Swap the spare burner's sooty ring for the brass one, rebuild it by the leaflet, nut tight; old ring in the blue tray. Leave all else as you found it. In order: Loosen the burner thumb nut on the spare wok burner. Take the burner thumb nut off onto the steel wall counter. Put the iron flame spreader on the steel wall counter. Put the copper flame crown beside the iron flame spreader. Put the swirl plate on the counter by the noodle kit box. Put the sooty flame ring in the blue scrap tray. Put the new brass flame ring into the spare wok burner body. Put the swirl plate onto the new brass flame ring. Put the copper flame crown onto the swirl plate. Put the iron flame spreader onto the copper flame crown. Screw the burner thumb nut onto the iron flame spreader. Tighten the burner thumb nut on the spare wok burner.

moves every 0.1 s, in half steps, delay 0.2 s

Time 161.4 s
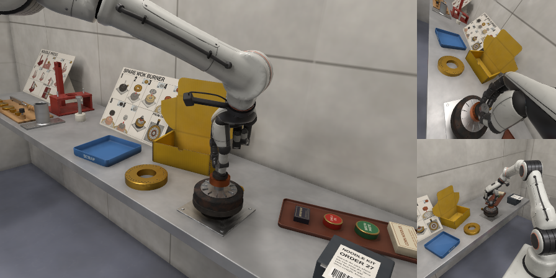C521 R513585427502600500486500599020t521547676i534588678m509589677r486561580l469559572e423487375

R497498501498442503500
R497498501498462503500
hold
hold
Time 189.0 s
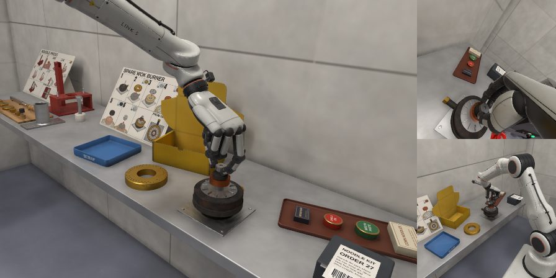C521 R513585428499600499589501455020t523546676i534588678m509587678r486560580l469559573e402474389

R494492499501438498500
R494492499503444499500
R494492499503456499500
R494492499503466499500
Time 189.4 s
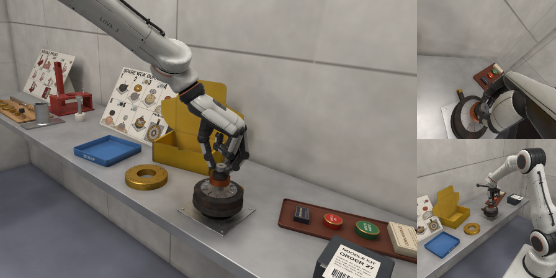C521 R513585427499600499600501498020t523547676i534589678m509588678r486561580l469559572e399470383

R496492500503470499500t498515495m500489495
R496492500503470499500
R497492498501470498500
R497492498500470500500
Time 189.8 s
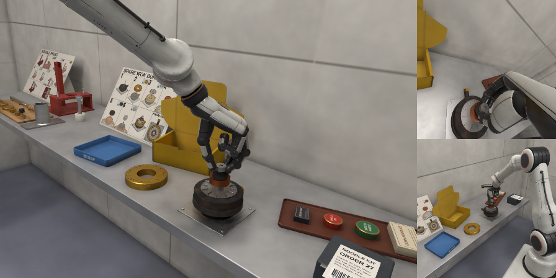C521 R513585427500600499597501524020t522547676i534589678m509588678r486561580l469559572e398469380

R495492497502470501500
R495492497502468501500
R497492498502468501500
R497494498502468501500
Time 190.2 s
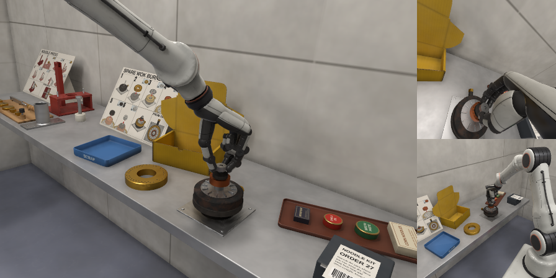C521 R513585427500600499589501546020t522547676i534589678m509588678r486561580l469559572e400469378

R497494498503468499500
R497494498503466499500
R497494498500464500500
R497494498500454500500
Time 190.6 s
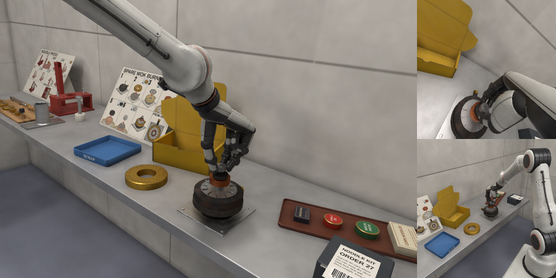C521 R513585427500600500575500566020t522547676i534589678m509588678r486561580l469559572e403471376

R497494498502442501500
R499494497501436503500
R499494497501428503500
R498496499501420503500
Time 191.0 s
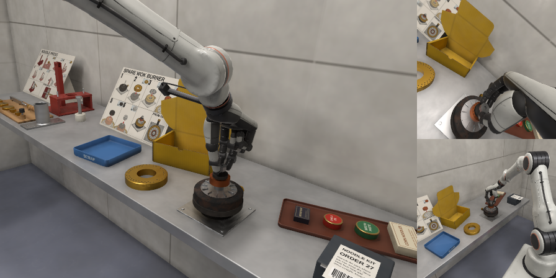C521 R513585427501600499539500592020t521547676i534588678m509588678r486561580l469559572e412477374

R498496499501418503500
R498496499501422503500
R498496499499424502500
R498496499499430502500
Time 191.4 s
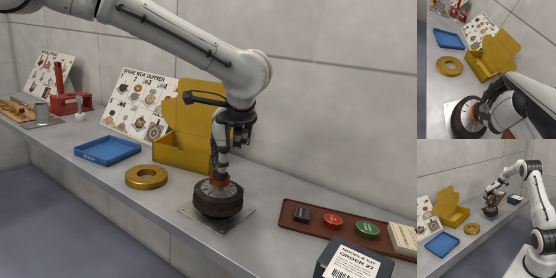C521 R513585427501600500487500599020t521546676i534588678m509588678r486561580l469559572e423487375

R498498499498438503500
R498498499498460503500
R498496499498484503500
R497496498
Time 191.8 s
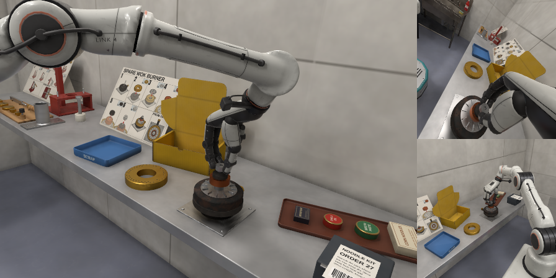C521 R514585428501600501440500580020t521546676i534588678m509587678r486561580l469559572e437509380

hold
Rt501516495i499491497m499491496
R497496498500504500500t500508498i499496499m500496499
R497496498500508500500t500499500i500501500m501500500
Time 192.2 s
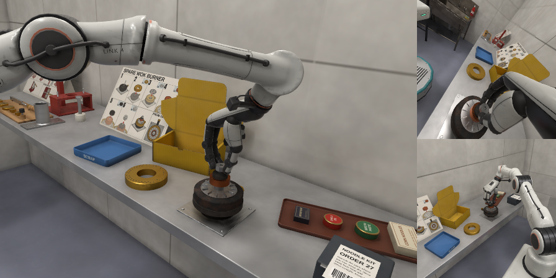C521 R514585428500600500439500579020t521546676i534587678m509587678r486561580l469559572e437511381

R497496498500522500500m501501500
R497498498500542500500t500499500i500501500m500501500
R495496497501558498500t500499500i500502500m500502500
R495496497501570498500t501497500i500503500m500503500
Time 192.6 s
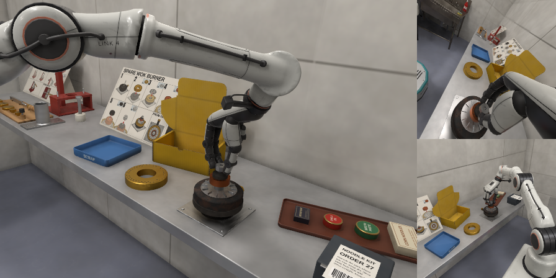C521 R514585428499600500454500589025t520544676i534589678m509590678r486561580l469559572e434504379

R495494497502576497500t501494500i500505500m500506499r500497504l500500503
R497494498502580497500i500504500r500497509l500499505
R494494499502584497500m500503500r500497509l502495506
R494494499502582497500i500501500r500500503l501497507
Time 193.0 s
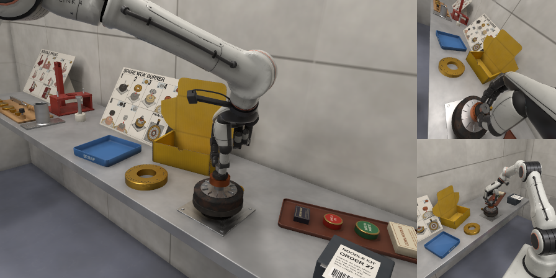C521 R513585427498600499500501600034t521539676i534593678m509595678r486558582l469559574e425489376

R494494499500572496500m500499500r500500503l500500504
R496494500500566496500r500500503l500501504
R495496501500558496500t500500501
R495496501500546496500r500500503
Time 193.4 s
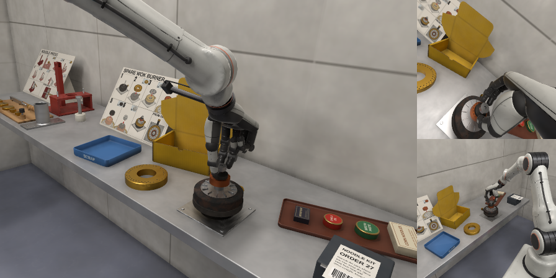C521 R513584427498600500555501583037t521538676i534595678m509596678r486557590l469556582e411476374

R496496500498536496500l501499501
R496496500499530497500
R497498501499530497500
R497498501498530499500
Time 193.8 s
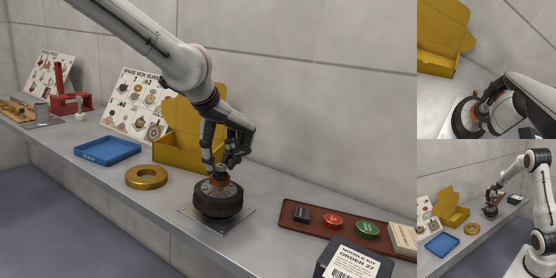C521 R512584427499600500580500560036t521538677i534595678m509595678r486557593l470556584e403471376

R497498501498530499500
R497498501498530499500
R496496502498530499500
R496498502500530500500
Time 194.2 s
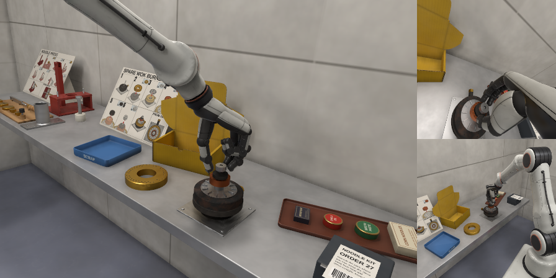C521 R512584427499600500593500538036t521538677i534595678m509595678r486557593l470555584e399469378

R497498501500530500500
R498498499498528499500
R497498501498528499500
R497498501498532499500
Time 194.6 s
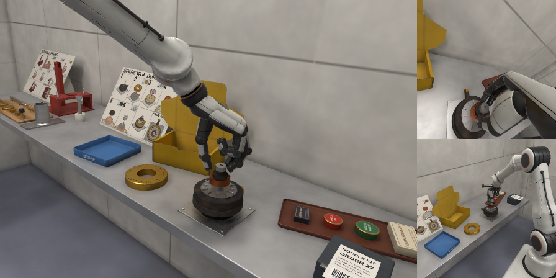C521 R512584428499600501598501518036t521538677i534595678m509595678r486557593l470555584e398469379

R497498501498546499500
R499498502498560499500
R499498502497566501500
R500500500499574502500
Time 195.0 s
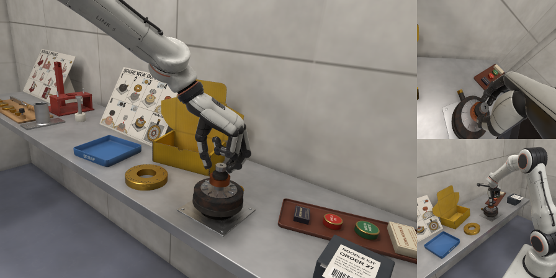C521 R512584428500600501598500481036t521538677i534595678m509595678r486557593l470555584e398470384

R499502502499584502500
R499502502497586501500
R501502503497586501500
R499502502498582503500
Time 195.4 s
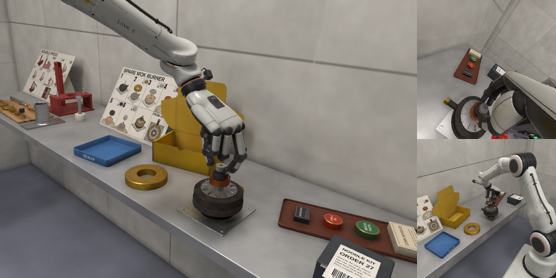C521 R513584428501600501570500429036t521538677i534595678m509595678r486557593l470555584e406479394

R500504500500578504500
R500502500499572502500
R500504500499568502500
R498504499500562504500
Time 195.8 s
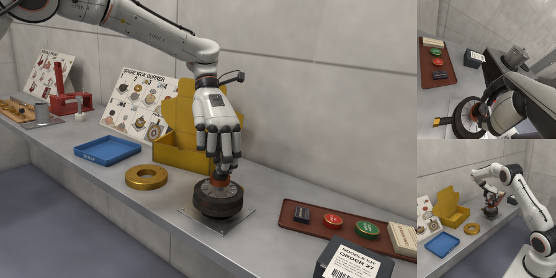C521 R513584428501600500518500402036t521538677i534595678m509595678r486557593l470555584e418495403

R498504499501548503500
R497504501501524503500
R496502500501506503500
hold
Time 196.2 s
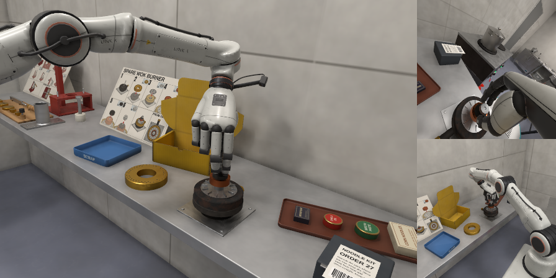C521 R514584429501600499483500401036t521538677i534595678m509595678r486557593l470555584e427512407

hold
Rt500506500i500495500m500496500
Rm500495500
Rt500506500i500495500m500495500
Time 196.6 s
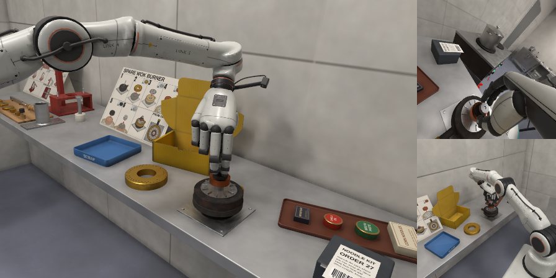C521 R513585429500600500483500401036t521538677i534595678m509595678r486557593l470555584e427512407

Rt500505500i500495500m500495500
Rt500505500i500499500m499500500
Rt500503499i499498499m499499499
Rt501510497i499494498m500495498r500501498l500501498
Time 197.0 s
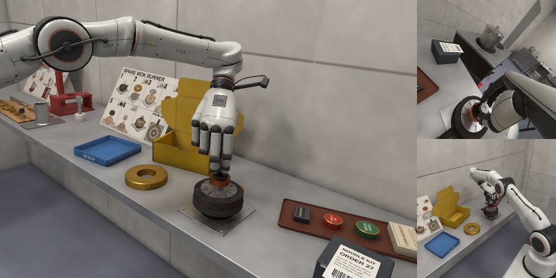C521 R513585428500600500483500401024t521545677i534589679m509590678r486557593l470555584e427512407

Rt501516494i498490497m500491496r500500496l501500496
R498496499500492500500t501519494i498489497m500490497r500500496l501501496
R497496498500470500500r500500496l501501496
R497494498501450498500r500500496l501501496
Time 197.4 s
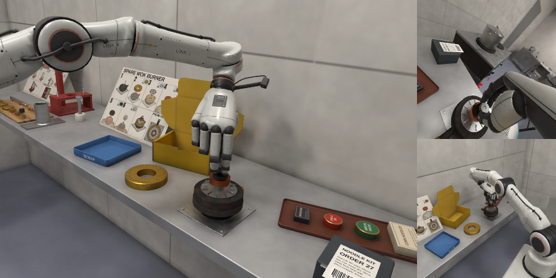C521 R513585429500600500484500401021t522547676i534589678m509589677r486557590l470556582e427512407

R496494500501436498500t502519494r500501496l500501497
R496494500501430498500r500501496l500500497
R494494499501426498500r499501496l500501497
R494492499499420497500
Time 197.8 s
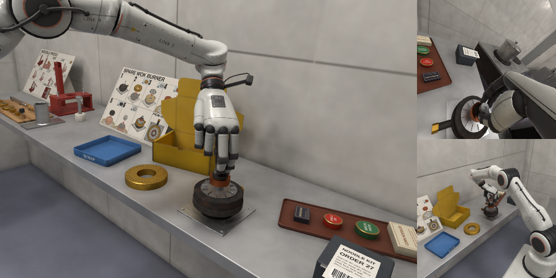C521 R513585428499600500524500403020t521547676i534588678m509589678r486557585l470557577e419497404

R494492499499414497500r499501497l500501497
R495492497501412498500
R495492497501412498500r500502498l500501498
R495492497502418497500
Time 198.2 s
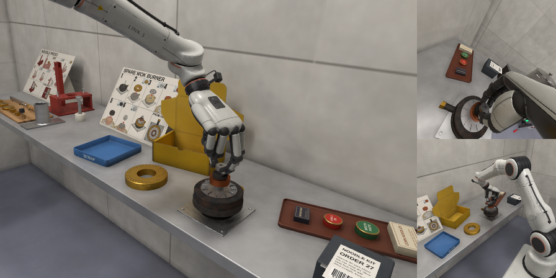C521 R513585428499600499575500434020t521547676i534589678m509589678r486558581l469558573e407480395

R495492497502430497500
R495492497503438499500m499491496r499502499
R497492498503444499500
R497492498503456499500
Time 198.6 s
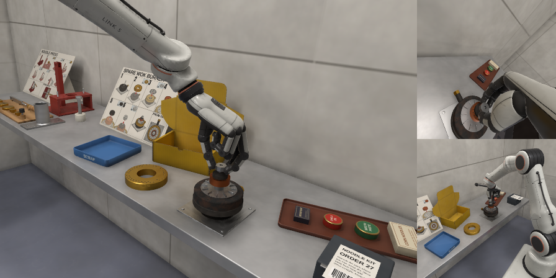C521 R512585428500600499599500487020t521548676i534589678m509589678r486560580l469559572e399471385

R497492498501466498500
R497492498501470498500
R497492498503470499500
R497492498502470501500
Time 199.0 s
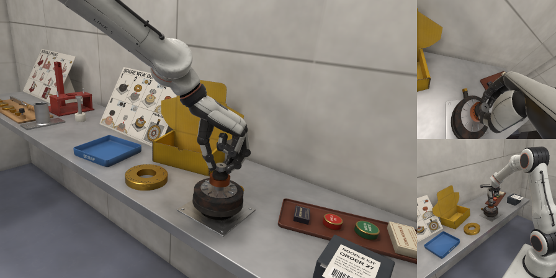C521 R512585427500600499598500522020t521548676i534589678m508589678r485561579l469559572e398469380

R498492499500470500500
R499492497500470500500t502517495i498488496
R498492496502468501500
R498492499502468501500
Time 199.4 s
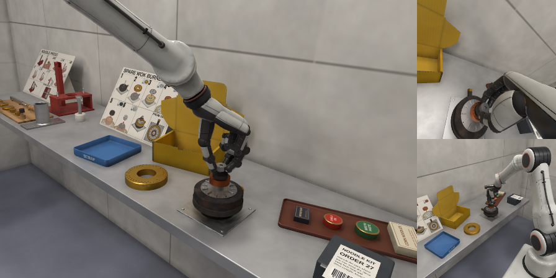C521 R512585427500600499591500541020t521548676i534589678m508589678r485561579l469559572e399469378

R498492499502468501500
R498492499502468501500
R499492497502468501500
R498492499502464501500
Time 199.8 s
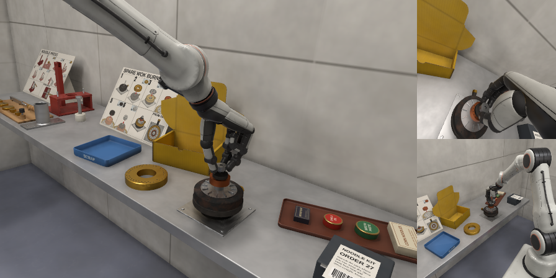C521 R513585427500600499577501564020t521548676i534589678m508589678r485561579l469559572e403471376

R498492499502452501500
R498494499500442500500
R499494497502438501500
R499494497502430501500
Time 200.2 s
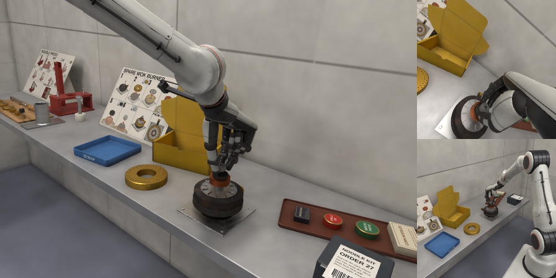C521 R513585427500600499550501586020t521548676i534589678m508589678r485561579l469559572e409475375

R500494500502418501500
R500494500501416503500
R500496500500420504500
R500496500498424503500
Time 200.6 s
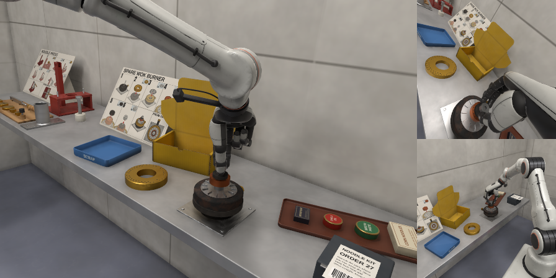C521 R513584427502600500502500600020t520547676i534588678m508589678r485561579l469559572e419483374

R499496502499430502500
R497496501499440502500
R497496501500460504500
R497496501498482503500
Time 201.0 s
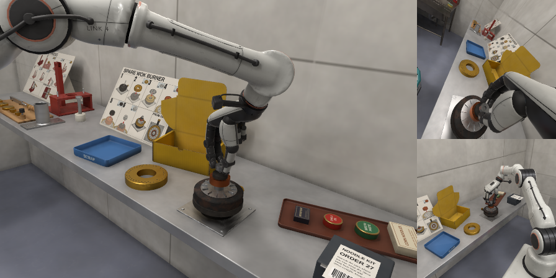C521 R514584427502600500450501586020t521547676i534588678m508588677r485561579l469559572e433501378

hold
R496496500499500502500
hold
Rt502517495i499490498
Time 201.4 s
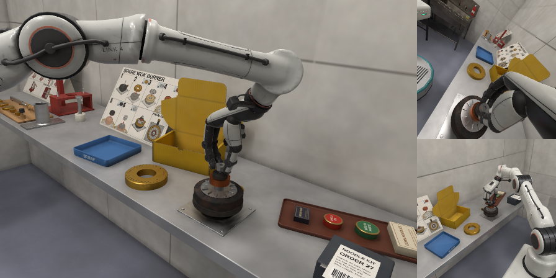C521 R514584427500600500439500579020t521547676i534588678m508588677r485561579l469559572e437511381

R496496500500504500500t501508498i499495499m500496499
R496496500500510500500t501500500i499500500m500501500
R496496500500524500500t500499500i500502500
R497496498500542500500t501499500i500502500m500502500
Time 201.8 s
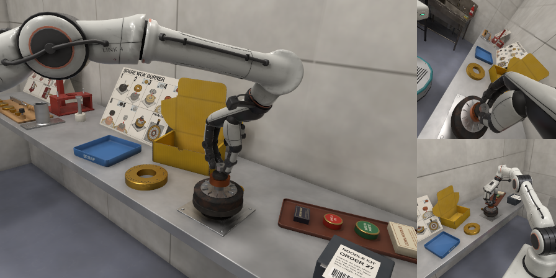C521 R514584427500600500441500581021t520546677i534588678m508589678r485561579l469559572e437511381

R497496498501558498500t501499500i500503500m500502500
R497496498502568497500t501498500i500504500m500503500
R495494497502576497500t500493500i500506500m500505500r500499502l500499502
R495494497502582497500i500503500r500497509l501497508
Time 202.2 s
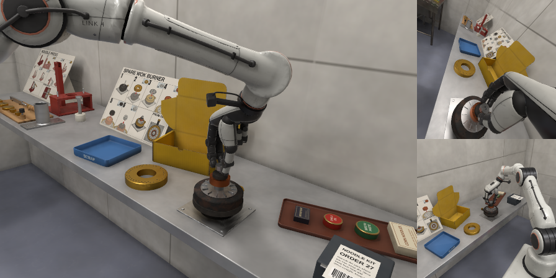C521 R513584427499600499478501598027t521543677i533592678m508592678r485561579l469559572e428494377

R495494497502584497500t501496500m501502500r500498506l501498505
R494494499502580497500t501499500r500499503l501498508
R494494499501572494500r501497505l501499506
R496496500500568496500
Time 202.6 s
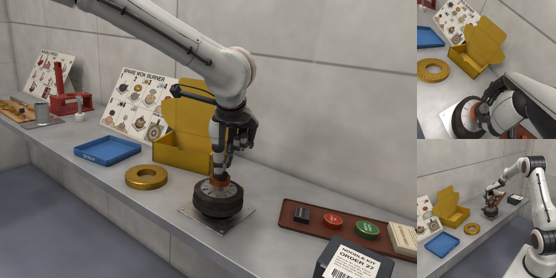C521 R513584427498600500539501592036t521537677i533595678m509595678r485558586l469556579e413478374

R496496500500556496500r500499504l501500502
R496496500499542497500r500501502
R496496500499534497500r500501502
R497496501499532497500r500501502
